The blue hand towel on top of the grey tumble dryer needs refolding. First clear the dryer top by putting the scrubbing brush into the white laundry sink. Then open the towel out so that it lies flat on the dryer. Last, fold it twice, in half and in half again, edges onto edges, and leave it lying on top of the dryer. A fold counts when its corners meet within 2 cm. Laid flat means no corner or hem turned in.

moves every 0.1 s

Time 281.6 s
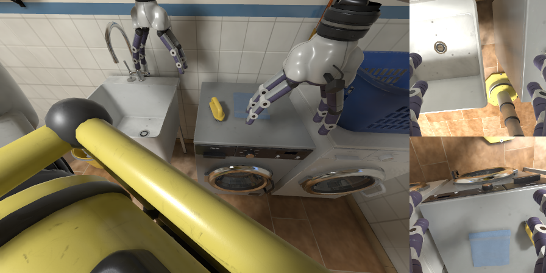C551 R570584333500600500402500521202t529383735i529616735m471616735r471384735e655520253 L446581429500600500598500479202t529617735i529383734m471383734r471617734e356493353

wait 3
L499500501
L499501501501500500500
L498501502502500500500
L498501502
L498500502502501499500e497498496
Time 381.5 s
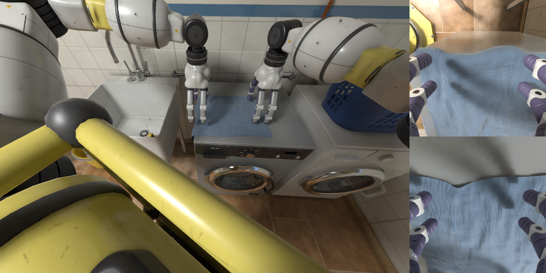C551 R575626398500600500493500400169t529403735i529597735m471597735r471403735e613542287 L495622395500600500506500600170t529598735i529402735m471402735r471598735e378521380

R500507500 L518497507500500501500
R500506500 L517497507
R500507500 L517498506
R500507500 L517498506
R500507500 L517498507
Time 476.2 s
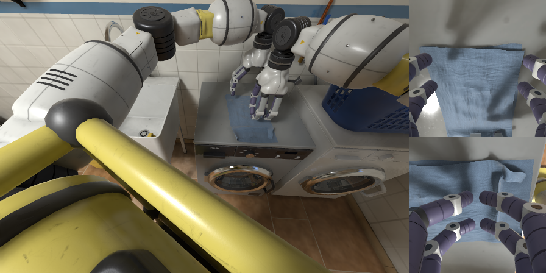C551 R571622381499600497494497400008t529481732i529515732m471516732r471483731e628543280 L570621433500600500599500490168t529597735i529403734m471403734r471597735e463538385

R498524508t500496502 L512490499
R499519496 L510492499
R499510487 L505497499
R499504482
R500501480 L500500500
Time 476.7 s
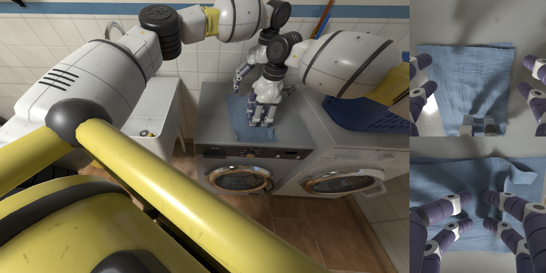C551 R570631379501600500494500400019t529477734i529522734m471523735r471478735e632546278 L574617432499600500599501490169t529597735i529403734m471403734r471597735e467537383

R499500480
R499499480
R499500480
R500500480
R500500480
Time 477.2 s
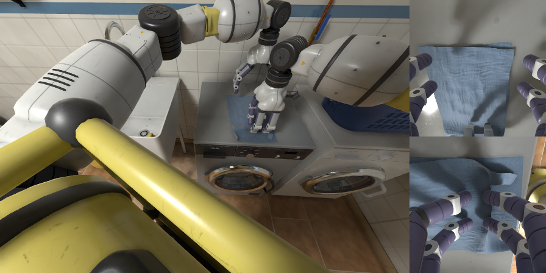C551 R570630368501600502494502400019t529477734i529522734m471523735r471478735e640545273 L574617432500600500599500489169t529597735i529403734m471403734r471597735e467537383

R499500480
R499500480
R502500481
R506500483
R511500487
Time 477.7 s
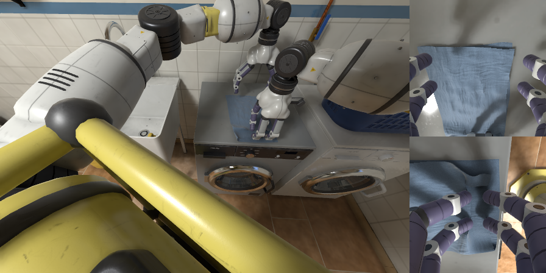C551 R570630358501600502494502400019t529477734i529522734m471523735r471478735e647544267 L574617432500600500599500489169t529597735i529403734m471403734r471597735e467537383

R516500492
R520501496
R520501497
R520500497499501500500e510498491
R520500498e509496491
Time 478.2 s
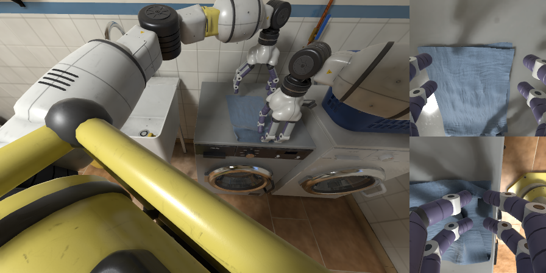C551 R580631354500600500494500400020t529477734i529522735m471523735r471478735e654544262 L574618432500600500599500489168t529597735i529403734m471403734r471597735e467537383

R517493498
R515485498
R510476499
R506472499
R503475500
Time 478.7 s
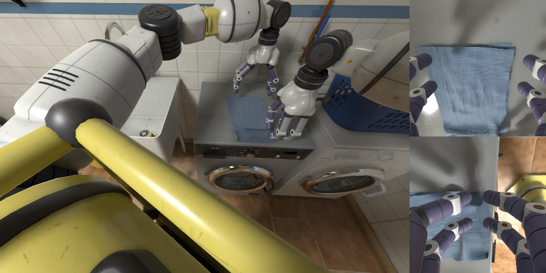C551 R587621354500600501494501400020t529477734i529522735m471523735r471478735e657539258 L574617432500600500599500489169t529597735i529403734m471403734r471597735e467537383

R502482500
R502491500
R501497501
hold
hold
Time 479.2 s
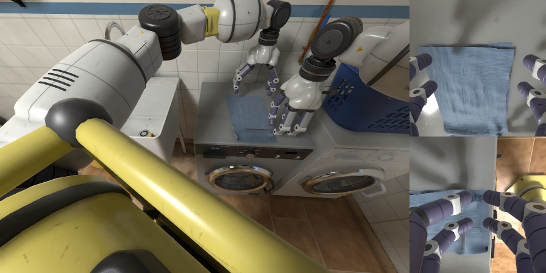C551 R588616354500600500493500400020t529477734i529522735m471523735r471478735e656537258 L574617432500600500599500489169t529597735i529403734m471403734r471597735e467537383

R495501502501500500500 L499501499t500498500i500504500m500503500r500498500
R490502504503500500500 L499503498t500489500i500513500m500513500r500488500
R484504506504500499500 L498505497500499500500t500489500i500513500
R482504508505500499500 L498505496t500491500i500513500m500513500r500488500
R480504509505500500500 L498505495t500495500i500513500m500513500r500488500
